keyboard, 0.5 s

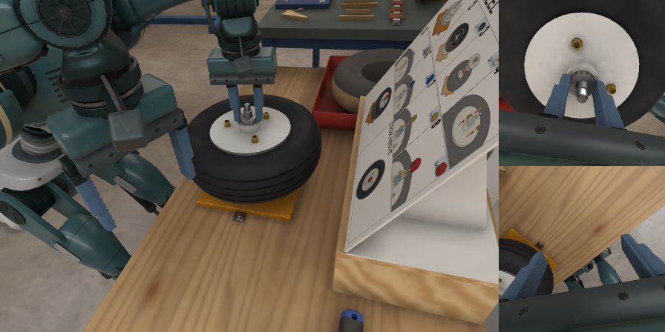R -145 273 287, 1 100 0, -74 1 -68, 97. L -38 357 567, 0 100 0, -99 0 15, 30. Base. Camera 529, -7 65 76, 100 10 0

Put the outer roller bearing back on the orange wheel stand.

L> f1 z18
